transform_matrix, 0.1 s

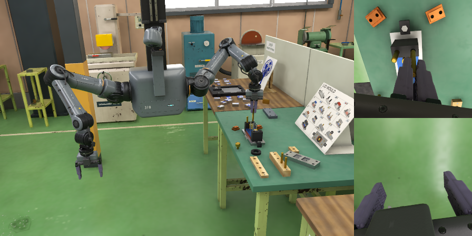R 363 -393 782, 0 0 -100, 0 -100 0, 94. L 147 540 967, 0 0 -100, 33 94 0, 9. Base. Camera 1716 -105 1574, -93 11 -36, 14 99 -4
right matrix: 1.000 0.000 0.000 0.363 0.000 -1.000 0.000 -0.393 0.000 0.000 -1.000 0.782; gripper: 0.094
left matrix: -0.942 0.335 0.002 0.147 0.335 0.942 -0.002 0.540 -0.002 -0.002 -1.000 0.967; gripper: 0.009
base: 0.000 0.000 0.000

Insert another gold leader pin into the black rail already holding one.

left matrix: -0.942 0.335 0.001 0.147 0.335 0.942 -0.004 0.540 -0.002 -0.004 -1.000 0.965; gripper: 0.000
